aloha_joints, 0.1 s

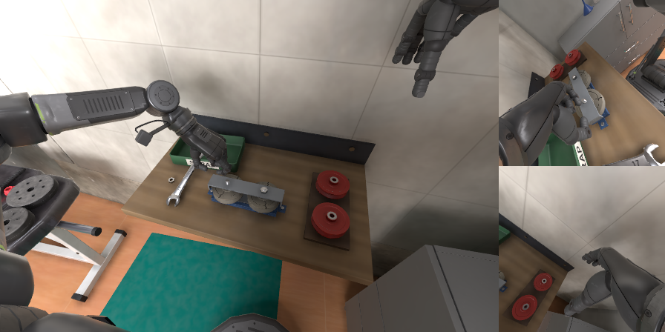R joints 115 37 -74 99 -99 101 -120, 473 -160 1264, 0 0 -100, 100 0 0, 96, tips 15 -12 123, 21 106 124, 4 106 125, -13 107 122, -28 104 102. L joints 98 57 -107 97 128 -60 -68, 433 198 973, 0 0 -100, 7 100 0, 14, tips 17 -26 106, 17 -67 108, 7 -43 74, -10 -40 66, -21 -39 60. Torso joints 322. Base. Head 14 46. Camera 81 -1 1415, 66 18 -73, 24 -97 -2
[1.715, 0.996, -1.863, 1.685, 2.235, -1.052, -1.194, 0.15, 0.017, -0.026, 0.106, 0.017, -0.067, 0.108, 0.007, -0.043, 0.074, -0.010, -0.040, 0.066, -0.021, -0.039, 0.060, 2.014, 0.639, -1.283, 1.729, -1.735, 1.756, -2.100, 1.00, 0.015, -0.012, 0.123, 0.021, 0.106, 0.124, 0.004, 0.106, 0.125, -0.013, 0.107, 0.122, -0.028, 0.104, 0.102, 0.322, 0.000, 0.000, 0.000, 0.245, 0.801]

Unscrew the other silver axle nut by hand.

[1.676, 0.792, -1.813, 1.551, 2.300, -1.277, -1.495, 0.15, 0.017, -0.026, 0.107, 0.017, -0.067, 0.108, 0.007, -0.043, 0.074, -0.010, -0.040, 0.066, -0.021, -0.039, 0.060, 2.014, 0.639, -1.283, 1.731, -1.735, 1.755, -2.099, 1.00, 0.015, -0.012, 0.123, 0.021, 0.106, 0.124, 0.004, 0.106, 0.125, -0.013, 0.107, 0.122, -0.028, 0.104, 0.102, 0.323, 0.000, 0.000, 0.000, 0.244, 0.801]
